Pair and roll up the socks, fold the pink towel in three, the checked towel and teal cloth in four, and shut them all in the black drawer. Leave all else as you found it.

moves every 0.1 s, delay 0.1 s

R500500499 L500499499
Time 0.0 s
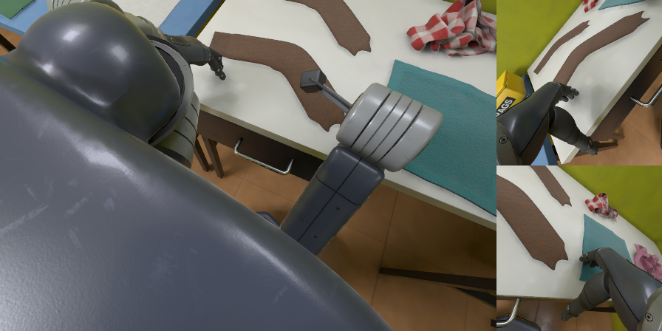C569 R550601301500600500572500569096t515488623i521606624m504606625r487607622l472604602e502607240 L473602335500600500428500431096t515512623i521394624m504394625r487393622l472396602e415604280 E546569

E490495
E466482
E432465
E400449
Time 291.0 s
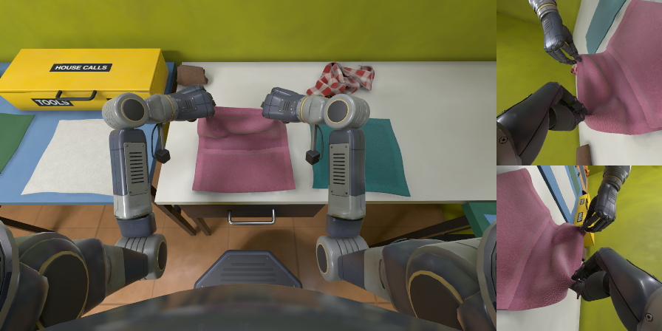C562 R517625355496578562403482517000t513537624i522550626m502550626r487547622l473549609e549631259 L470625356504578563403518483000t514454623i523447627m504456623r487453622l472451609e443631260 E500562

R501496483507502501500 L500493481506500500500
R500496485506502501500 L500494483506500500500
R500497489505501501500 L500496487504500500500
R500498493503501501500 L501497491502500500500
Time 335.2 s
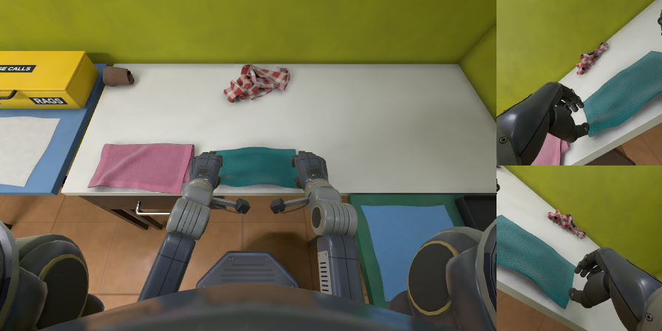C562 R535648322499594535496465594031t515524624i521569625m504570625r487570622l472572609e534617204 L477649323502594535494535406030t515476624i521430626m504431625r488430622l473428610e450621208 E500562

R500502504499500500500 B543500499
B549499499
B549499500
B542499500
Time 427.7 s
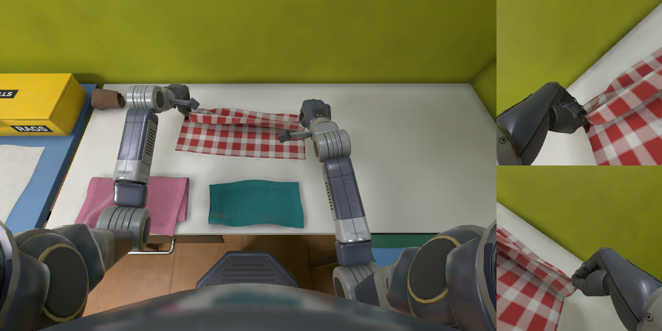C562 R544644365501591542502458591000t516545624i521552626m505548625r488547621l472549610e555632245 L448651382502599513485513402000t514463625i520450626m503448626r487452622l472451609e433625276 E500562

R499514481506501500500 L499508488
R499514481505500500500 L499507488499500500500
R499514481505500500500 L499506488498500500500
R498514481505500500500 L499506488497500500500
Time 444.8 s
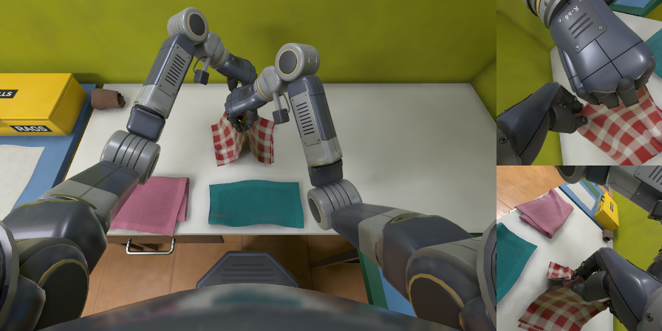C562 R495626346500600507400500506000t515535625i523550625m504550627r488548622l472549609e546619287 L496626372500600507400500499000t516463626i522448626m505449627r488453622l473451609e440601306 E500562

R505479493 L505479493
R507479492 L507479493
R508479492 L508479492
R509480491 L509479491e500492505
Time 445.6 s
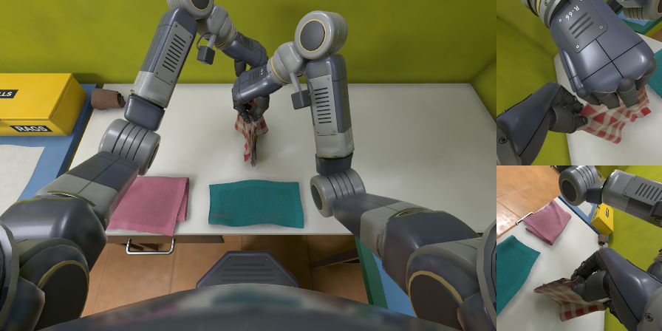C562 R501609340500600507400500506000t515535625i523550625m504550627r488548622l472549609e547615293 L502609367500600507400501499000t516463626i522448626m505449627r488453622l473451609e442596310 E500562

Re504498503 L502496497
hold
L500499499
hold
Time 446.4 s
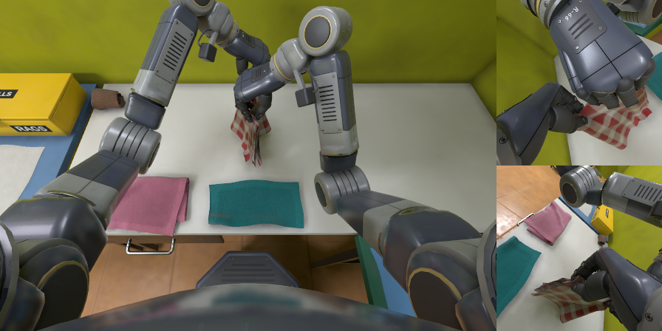C562 R502608340500600507400500506000t515535625i523550625m504550627r488548622l472549609e549614294 L503608366500600507400501499000t516463626i522448626m505449627r488453622l473451609e442596310 E500562

R500499498
hold
hold
hold
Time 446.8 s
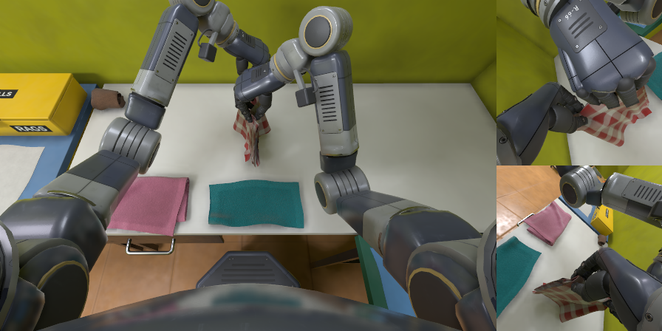C562 R502608340500600507400500506000t515535625i523550625m504550627r488548622l472549609e549614294 L503608366500600507400501499000t516463626i522448626m505449627r488453622l473451609e442596310 E500562

hold
hold
hold
hold
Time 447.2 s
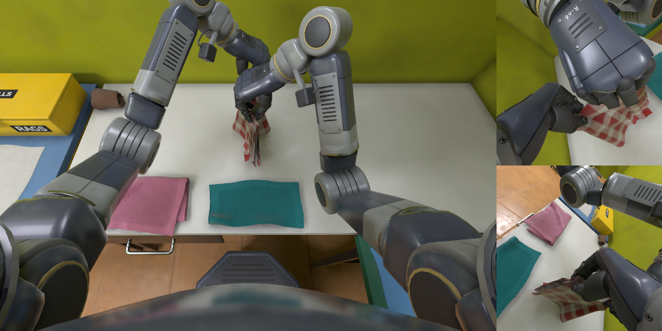C562 R502608340500600507400500506000t515535625i523550625m504550627r488548622l472549609e549614294 L503608366500600507400501499000t516463626i522448626m505449627r488453622l473451609e442596310 E500562

hold
hold
hold
hold
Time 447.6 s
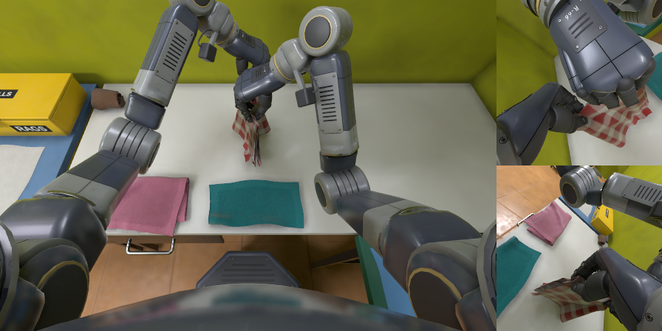C562 R502608340500600507400500506000t515535625i523550625m504550627r488548622l472549609e549614294 L503608366500600507400501499000t516463626i522448626m505449627r488453622l473451609e442596310 E500562

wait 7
R493499499e502498503 L492498499500500501500
R484498500500500501500e503495505 L483497500
R473496501500500502500e497494506 L472496501500500502500
R464495501500500503500 L464496501500500503500
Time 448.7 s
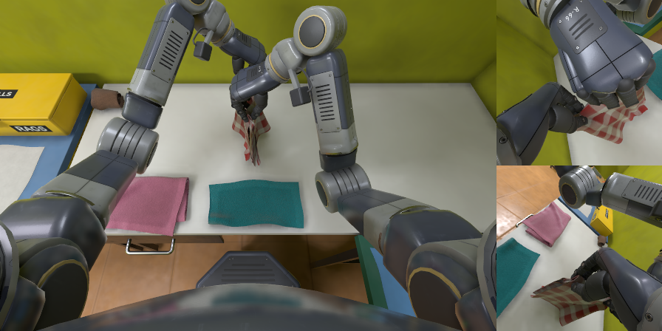C562 R498607340499600507400499505000t515535625i523550625m504550627r488548622l472549609e549613295 L499607366500600507400500499000t516463626i522448626m505449627r488453622l473451609e440596310 E500562

R459495501501500503500 L460496502500500503500
R460496501501500503500 L460496502500500503500
R461496501500500503500 L461496501500500503500
R461497500500500503500 L461496500500500503500
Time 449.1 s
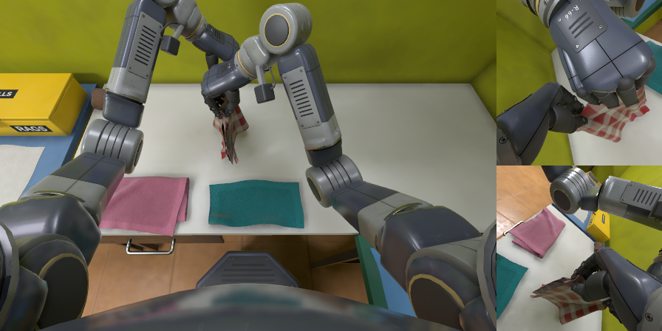C562 R480606341495600507400495505000t515535625i523550626m504550627r488548622l472549609e542609298 L481606367495600507400495498000t516463626i522448626m505449627r488453622l473451609e431595309 E500562

R461497499500500504500 L461497500500500503500
R461498499501500504500 L461498500500500503500
R461499499501500504500 L462499500500500504500
R461500499500500504500 L462499499500500505500e478491497
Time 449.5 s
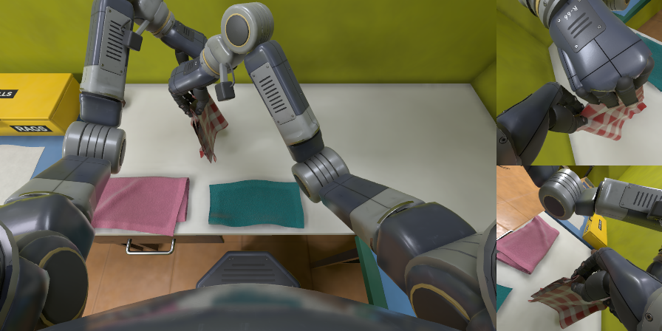C562 R465605342491599507401491505000t515535625i523550626m504550627r488548622l472549609e536607299 L465605368491599507400491498000t516463626i522448626m505449627r488453622l473451609e426594307 E500562

R461499499500500505500 L462499499500500505500e471486495
R461499498500500506500 L462499499500500505500e469483494
R461500498501501506500 L462500499500501506500e471482493
R462500498501501506500 L462500499500500506500e476485493
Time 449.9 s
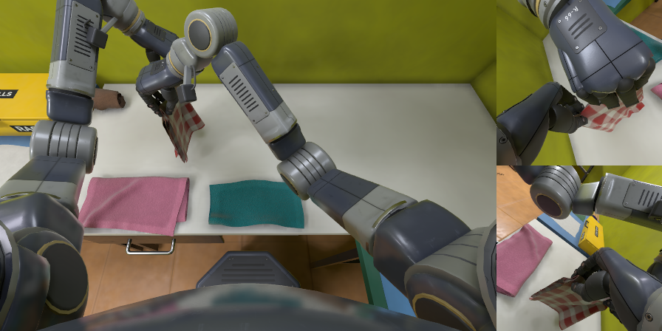C562 R445605342483598507402483505000t515535625i523550626m504550627r488548622l472549609e526602299 L445605368483598507401483499000t516463626i522448626m505449627r488453622l473451609e411587304 E500562

R462500498500500506500 L462500499500500506500e483489494
R463501498500500506500 L463501499500500505500e487491495
R466501499501500506500 L466501499500500505500
R471501498501500505500 L471500499500500505500
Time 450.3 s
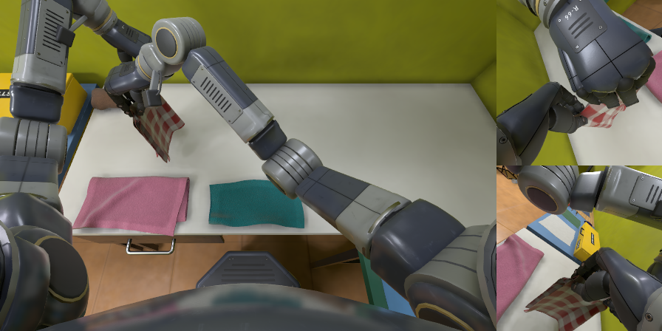C562 R428605342476597507403475505000t514535625i523551626m504550627r488548622l472549609e519598298 L428606368475597507403476499000t516463626i522448626m505450627r488453622l473451609e404583301 E500562

R479500498500500504500 L480500499
R487500498500500503500 L487500499500500502500
R494499498 L495499499
hold
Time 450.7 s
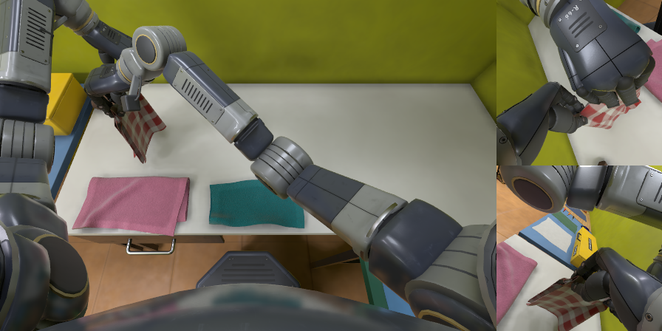C562 R419606342472596507404471505000t514535625i523551626m504550627r488548622l472549609e516596298 L420606368472596507404472499000t516463626i522448626m505450627r488453622l473451609e403582301 E500562

hold
hold
hold
hold
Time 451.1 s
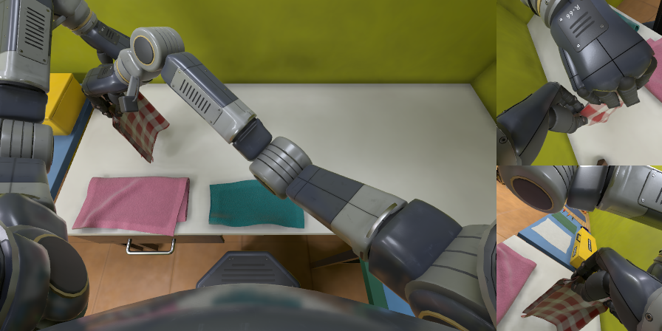C562 R419606342471595507405471505000t514535625i523551626m504550627r488548622l472549609e515596298 L419606368471596507404471499000t516463626i522448626m505450627r488453622l473451609e402582301 E500562

hold
hold
R506502499500500501500 L506501499500500501500
R512504499 L512504499
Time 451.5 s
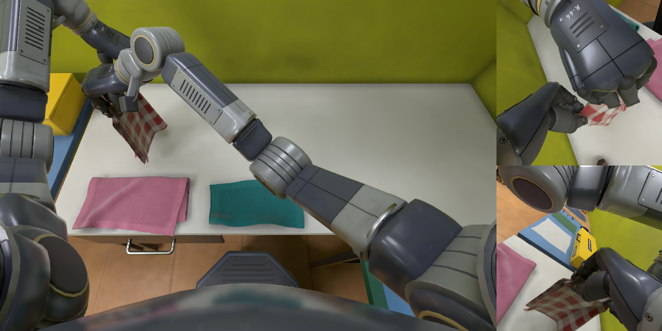C562 R419606342471595507405470505000t514535625i523551626m504550627r488548622l472549609e516597297 L420606368471596507404471499000t516463626i522448626m505450627r488453622l473451609e403582301 E500562

R519507499500500502500 L519507499501500502500
R524509499500500503500 L524508499501500503500
R527509499500500503500 L526509499500500503500
R527508498500500502500 L527508499500500503500
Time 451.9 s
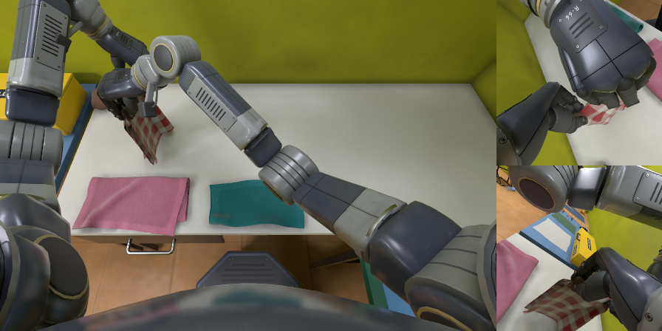C562 R427610342468594507406467505000t514536625i523551626m504550627r488548622l472549609e523605295 L428609368468595507405468498000t516463626i522448626m505450627r488453622l473451609e406586302 E500562

R526507498500500502500 L526507499500500503500
R526506499500500502500 L526506499
R527506499500500502500 L527505499500500501500
R527505499499500502500 L527505499500500502500
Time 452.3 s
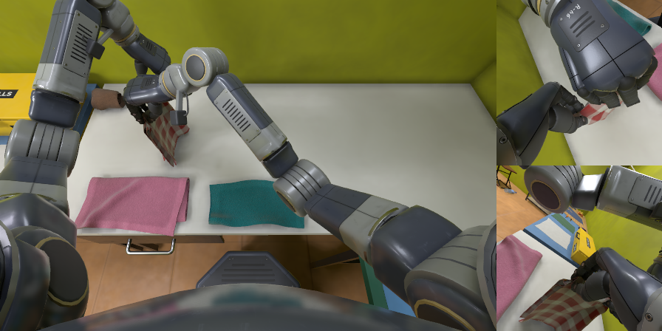C562 R437612342465593508407464505000t514536625i523551626m504550627r488548622l472549609e528610293 L437612368465593507406465499000t516463626i522448626m505450627r488453622l473451609e410588303 E500562

R527505499 L527505499
R527506499500500501500 L527506499500500501500e510500506
R526508498 L526507499500500501500
R526510499500500501500 L526508499501500501500
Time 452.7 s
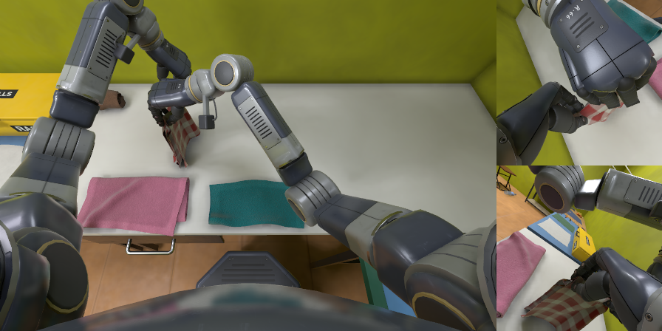C562 R449616342462592508408462506000t514536625i523551626m504550627r488548622l472549609e536617288 L450616368463593507407463499000t516463626i522448626m505450627r488453622l473451609e415589306 E500562

R525511499 L525510499501500501500
R525511499 L525512499500500501500
R524512499500500501500 L524513499
R523514499 L523513499500500501500
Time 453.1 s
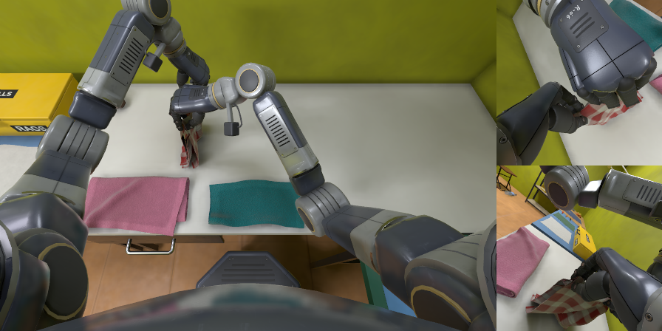C562 R459620342462592508408461505000t514536625i523551626m504550627r488548622l472549609e540620284 L460620368462592507408462498000t516463626i522448626m505450627r488453622l473451609e419591307 E500562

R522514499 L522514499
R522515499 L522515499
R522516499499500501500 L521516499
R521517499 L521516499501500501500
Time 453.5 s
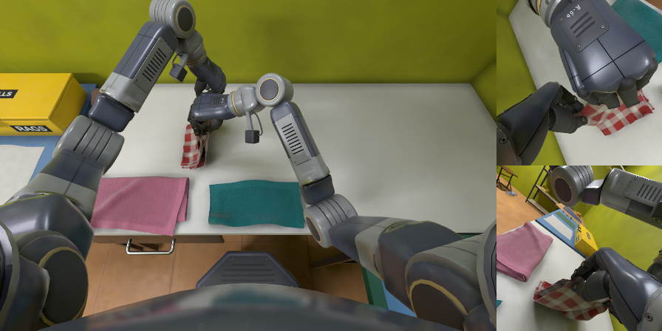C562 R468626342461592508408460506000t514536625i523551626m504550627r488548622l472549609e545624279 L469626368461592507408461498000t516463626i522448626m505450627r488453622l473451609e425593308 E500562

R521518499 L521516499
R520518499 L520517499
R520517499 L520517499
R520517499500500501500 L520517499500501501500
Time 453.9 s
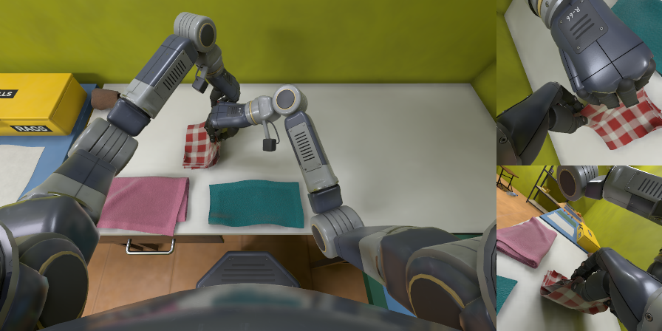C562 R477634342460591507409459506000t514536625i523551626m504550627r488548622l472549609e548626274 L478634368460591507408460498000t516463626i522448626m505450627r488453622l473451609e430595308 E500562

R520517499 L520517499
R520518499 L520517499
R520518499 L520517499
R520518499500500501500 L520517499501500501500e514498503
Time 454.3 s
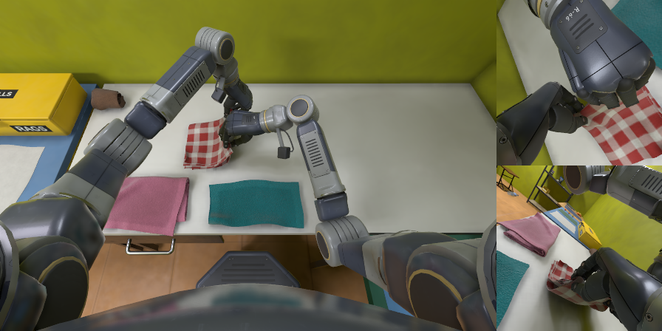C562 R486642342459591507409458506000t514536625i523551626m504550627r488548622l472549609e550628270 L487642368459591507409459499000t516463626i522448626m505450627r488453622l473451609e437596309 E500562

R520517499 L519517499
R520517499 L519517500
R519517499 L520517499500500500500
R519517499500499501500 L519516499500500501500
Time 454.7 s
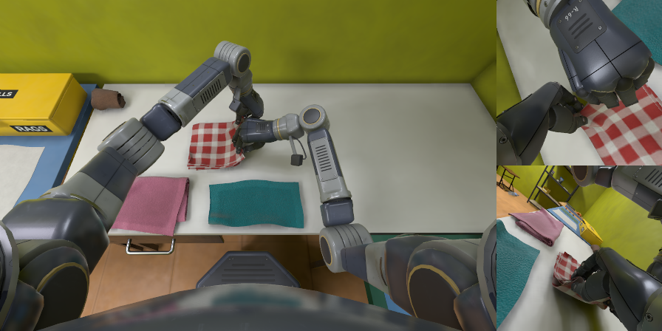C562 R495650342458590507410457506000t514536625i523551626m504550627r488548622l472549609e552629266 L495650368458590507409458499000t516463626i522448626m505450627r488453622l473451609e443596310 E500562

R518516499 L517515499
R515514499 L515513499
R510510499 L511509499
R506506499500500500500 L507506499
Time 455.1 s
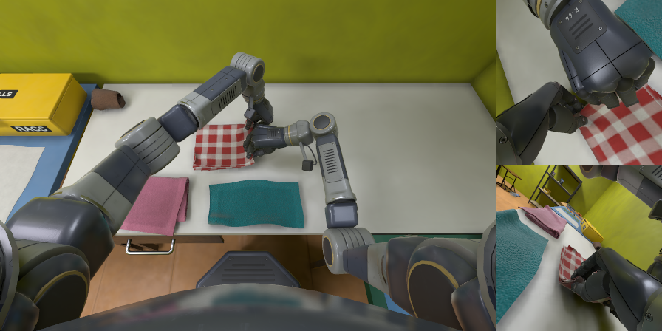C562 R503658342457590507410456505000t514536625i523551626m504550627r488548622l472549609e553630265 L504658368457590507410457499000t516463626i522448626m505450627r488453622l473451609e452596310 E500562

R503502499
hold
hold
hold
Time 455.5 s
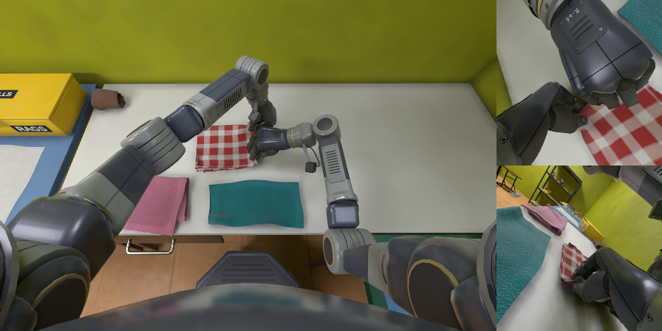C562 R504659342456590507410456505000t514536625i523551626m504550627r488548622l472549609e553630265 L505659368457590507410457499000t516463626i522448626m505449627r488453622l473451609e453596310 E500562

Rt504530487i497486493m501490494r500501500l500502500 L499500499500500501500t503468485i497515493m500510494r500498500l499498501
Rt502514494i498499498m500502497r499508500l499507501 Lt501485493i498502498m499498497r499489501l497490502
Rt501494499i498515501m499514498r500518500l498519501 Lt500506498i500488499m499486498r500484500l499483501
Rt500487500i498516500m499518498r500519500l500518500 Lt500515499i503483500m500482499r500483500l500481500
Rt500483501i498517499m500516499l501511499 Lt499518500i502483499m501483499r501490499l501488499
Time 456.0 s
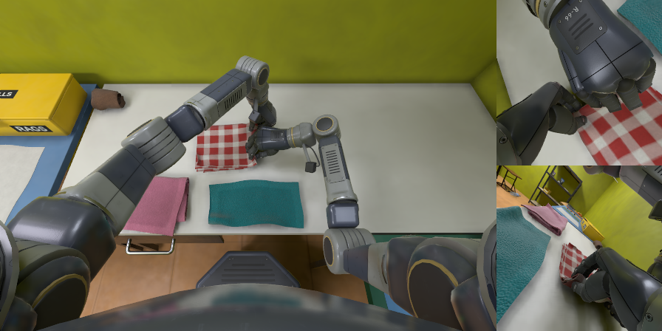C562 R504659342456590507410456505009t515536623i522559626m504559625r487560622l471562611e553630265 L505659368456590507410456499007t515463623i520441625m504441625r487440622l471438610e453595310 E500562

Rt500490501i499509499m500508500r500507499l501507499 Lt500511501i501491500m500492500r500492499l501493499
Ri499503500l501505499 Lt500503500i500498500m500498500
R500500499t500500501m500499500 Ll501498500
Rt500501500m500499500 Lt500499500
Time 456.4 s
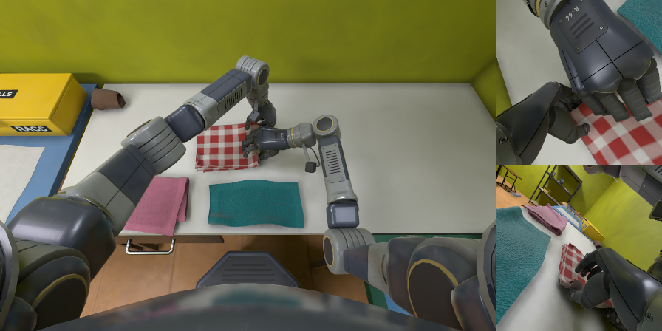C562 R504659342456590507410456505034t515522624i521571625m504571625r487570621l472572609e553630265 L505659368456590507410456499034t515478624i521429625m504429625r488431621l472428609e453595310 E500562

hold
hold
R502496499500500499500 L503496499500500498500
R506492499500500498500 L506492499500500497500
R508487499500500496500 L508486499500500496500
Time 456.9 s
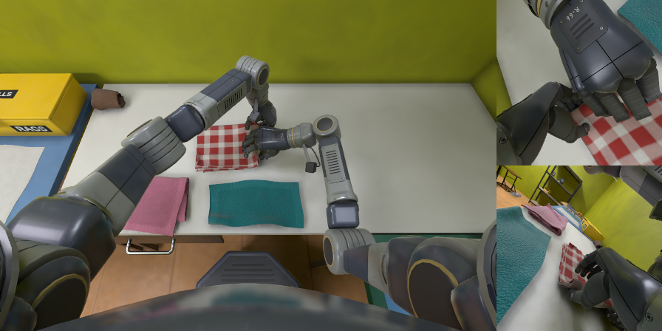C562 R505658342457590507410457505032t515523624i521570625m504570625r487571621l472573609e553630265 L506658368458590507409458499032t515477624i521429625m504429625r488430621l472427609e453595310 E500562

R509483499500500494500 L508482498500500494500
R507480499501500492500 L507480498500500492500
R505479498500500492500 L505480498500500492500
R503481497500500492500 L503481497500500492500
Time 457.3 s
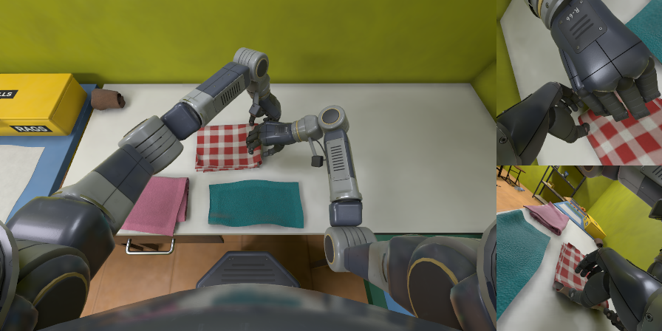C562 R509651342466594507406466505032t515523624i521570625m504570625r487571621l472573609e554629267 L510651368467594507406467499032t515477624i521429625m504429625r488430621l472427609e451596310 E500562

R502483497500500493500 L501483497500500493500
R500487497500500495500 L500487497500500495500
R499491498500500497500 L500491498500500497500
L500496498
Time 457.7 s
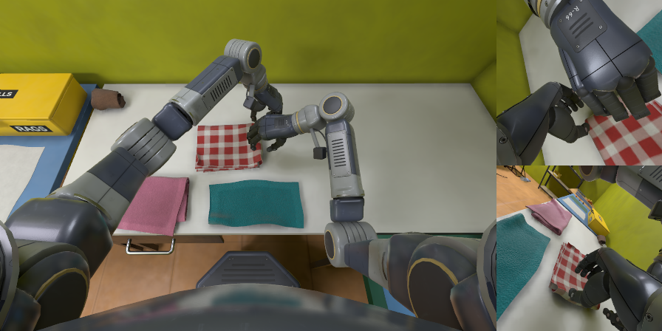C562 R510645341474596507404474505032t515523624i521570625m504570625r487571621l472573609e554629268 L511645367475597507403475499032t515477624i521429625m504429625r488430621l472427609e448597310 E500562

R500498499
hold
hold
R499500492500500499500t500496500i500504500m500504500r500505500l500504500 L498499492500500499500t500505500i500496500m500495500r500495500l500495500
R498500484499500497500t500487500i500513500m500513500r500513500l500510500 L497499483499500498500t500513500i500487500m500487500r500486500l500487500
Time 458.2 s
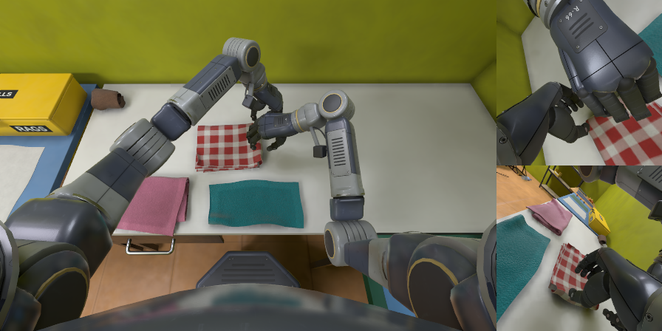C562 R510644341476597507403475505032t515523624i521570625m504570625r487571621l472573609e554629268 L511644367476597507403476499032t515477624i521429625m504429625r488429621l472427609e446598309 E500562

R496500474499499496500t500485500i500515500m500515500r500515500l500515500 L495500473499500496500t500515500i500485500m500485500r500485501l501488500e482516488
R495500467498499495500l500511500 L494501466498500495500m500490500e479520483
R495502463498499495500 L494502463498500495500r500496500l500497500e481523480
R495502464498499495500 L494502463498500495500l499497500
